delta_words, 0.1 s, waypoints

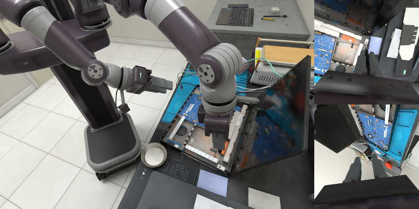R -8 356 407, 85 49 20, -53 73 43, 31. L 126 398 219, 14 98 -17, -38 -10 -92, 11. Camera 1291, -7 73 68, 99 10 0

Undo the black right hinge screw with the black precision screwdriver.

R left 1 tipaway 0 L right 1 down 6 cw 5 tipright 1 close 11
